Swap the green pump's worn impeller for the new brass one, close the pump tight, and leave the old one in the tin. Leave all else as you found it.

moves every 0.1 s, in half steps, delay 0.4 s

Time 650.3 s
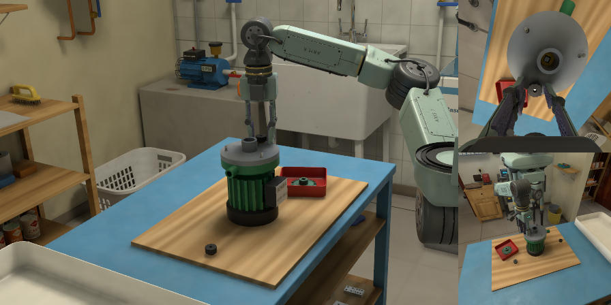C521 R511617578500600500402500517035e593585554

R500500500500380500500
R500498500500378500500e498502500
R498500500500378500500e501496498
R500500500500380500500
R502500500500378500500e502496500
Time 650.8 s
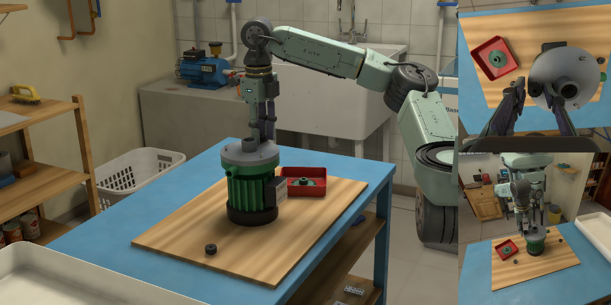C521 R511617578500600500449500414035e593586554

R500502500500376500500e502496500
R500500500500378500500
R500500498500380500500e500496498
R498500500500378500500
R500498500500380500500e499506502
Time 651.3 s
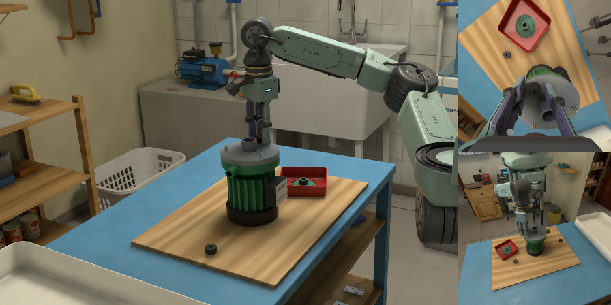C521 R511617578500600500546500411035e593586554

R500500500500380500500e502498500
R500500500500386500465
R500500500500428500500e500500500
R500502500500472500500
hold
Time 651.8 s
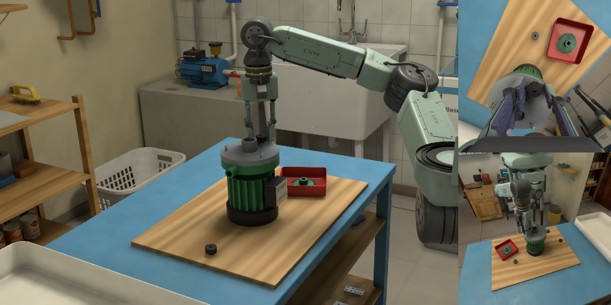C521 R511617578500600500600500503035e593587555

R500500500
hold
hold
hold
R500500500500550500500
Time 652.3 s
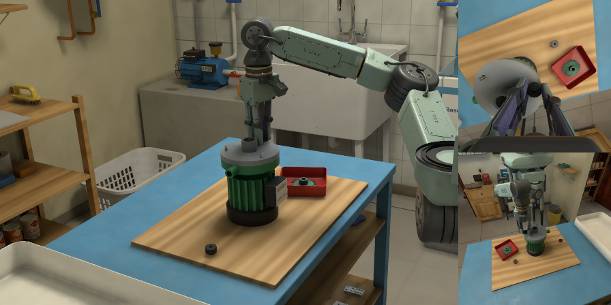C521 R511617578500600500577500564024e593586555

R500500500500600500500
R500500500500618500500
R500500500500618500500
R500500500500622500500
R500500500500624500500
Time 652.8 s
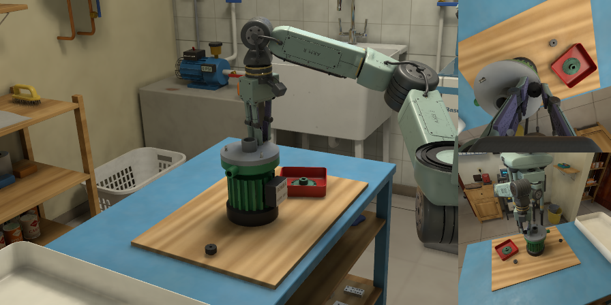C521 R511617578500600500580500560023e593586554

R500500500500620500500
R500500500500620500500e500488494
R500500500500620500500
R500500500500620500500e498502500
R500500500500622500500
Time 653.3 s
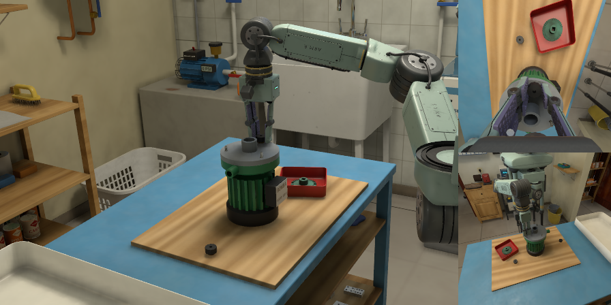C521 R511617578500600500585500447023e594579551

R500500502500622500500e499504502
R500500502500620500500
R500500502500620500500e499506504
R500500502500620500500
R500500502500624500500e500504502
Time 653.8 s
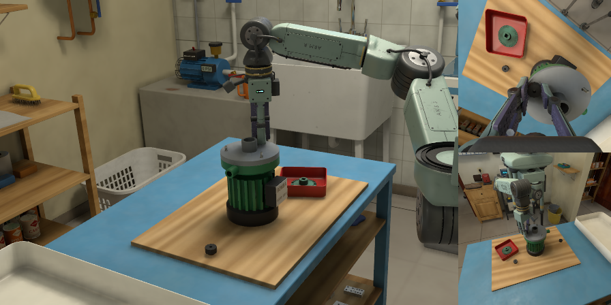C521 R511617578500600500489500401023e595577550

R500500502500622500500e500502500
R500500502500622500500e500504502
R502500501500620500500e502500500
R502500501500616500500e500504502
R502500500500606500500e500504502
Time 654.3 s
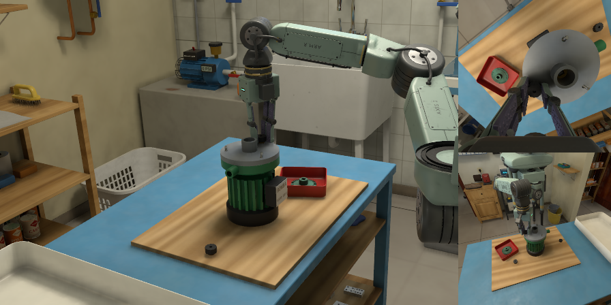C521 R511617578500600500406500466023e594577550

R502500500500588500500
R502500500500554500500
hold
hold
hold
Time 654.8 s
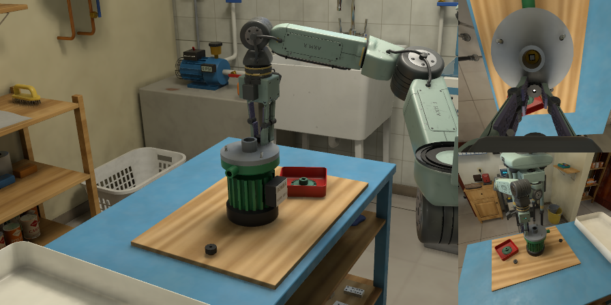C521 R511617578500600500425500566023e595578551

R502500500500502500512
hold
hold
hold
hold
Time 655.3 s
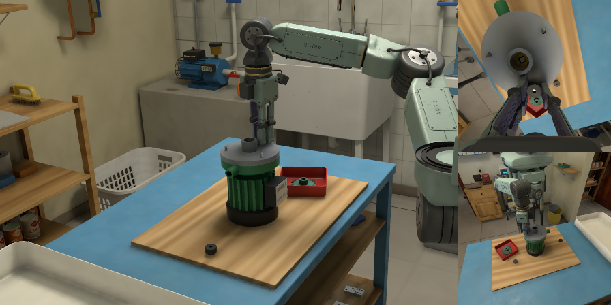C521 R511617578500600500442500581023e595577550

hold
R500488500
R500470500e492498500
R498456509500488500505e482502503
R498456525500468500500e474502503
R499468546500442500500e468506504
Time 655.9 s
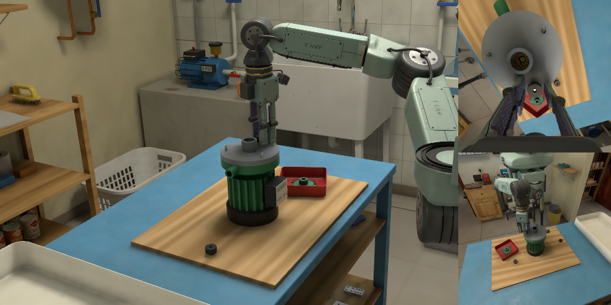C521 R511617578500600500442500582035e595577550

R499484562502418500500e463516509
R499500570502402500500
R500510572500394500500
R500522566500392500500
R498530556502392500500
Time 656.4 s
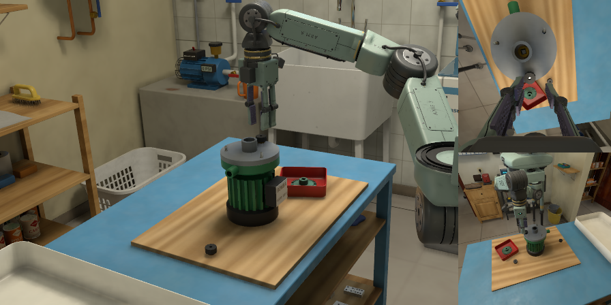C521 R511608583500600500425500566040e590577550

R499540546502390501500
R498548533502390501500
R500560525502390501500
R500568515502392500500
R500578508502398500500
